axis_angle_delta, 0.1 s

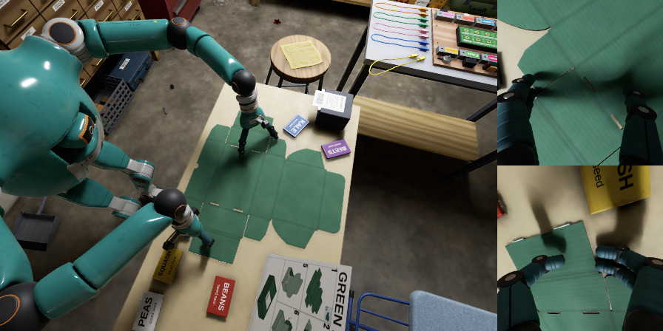R 553 -203 6, 14 -17 -98, -94 30 -18, 40, tips 0 -29 129, 12 28 130, -12 28 131. L 677 153 23, 28 -32 -90, -68 -73 5, 126, tips 0 75 146, 12 -74 147, -12 -75 146. Base. Camera 724 -275 769, -8 41 -91, 98 19 0

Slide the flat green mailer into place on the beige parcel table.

right position: 1.0 -1.1 -0.2; rotation: -0.41 -0.41 0.82 1.2; gripper: 4.0; thumb: 0.0 0.0 0.0; index: 0.0 0.0 0.0; middle: 0.0 -0.1 0.1
left position: -0.7 -0.3 -0.2; rotation: -0.51 0.81 0.28 0.7; thumb: 0.0 0.0 0.0; middle: 0.0 0.4 0.1
base: 0.0 0.0 0.0
